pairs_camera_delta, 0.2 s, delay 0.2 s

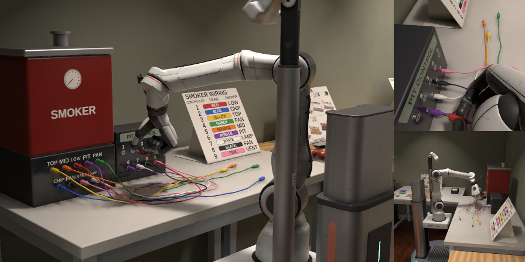R -185 76 1817, -61 73 32, 71 32 63, 0, tips 24 52 154, 26 79 157, 10 64 89, -15 61 79, -31 60 72. Base. Camera 522, 0 -98 -18

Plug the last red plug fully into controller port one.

position x=-23 y=+14 z=+13 rotation rx=-0.3 ry=-2.4 rz=+0.8 thumb thumb_x=+1 thumb_y=+7 thumb_z=-3 index index_x=+1 index_y=-7 index_z=-4 middle middle_x=+0 middle_y=+0 middle_z=+0 ring ring_x=+0 ring_y=+0 ring_z=+0 little little_x=+1 little_y=+0 little_z=+0
